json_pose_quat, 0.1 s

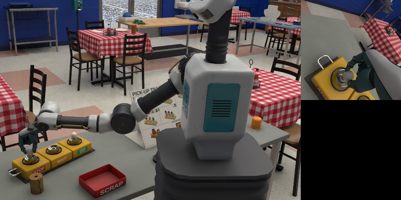R 667 -322 102, 0 0 -100, 93 -37 0, 5, tips 4 32 124, 25 60 125, 6 45 69, -10 41 62, -21 41 56. Base. Camera 265 963 854, -8 -93 -37, -100 7 4
{"arm": {"position": [0.667, -0.322, 0.102], "rotation": [0.001, 0.828, 0.561, 0.001], "gripper": 0.005, "thumb": [0.004, 0.032, 0.124], "index": [0.025, 0.060, 0.125], "middle": [0.006, 0.045, 0.069], "ring": [-0.010, 0.041, 0.062], "little": [-0.021, 0.041, 0.056]}, "base": [0.000, 0.000, 0.000]}

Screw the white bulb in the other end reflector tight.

{"arm": {"position": [0.667, -0.322, 0.101], "gripper": 0.000, "thumb": [0.016, 0.042, 0.121], "index": [0.019, 0.052, 0.121], "ring": [-0.010, 0.041, 0.063]}}
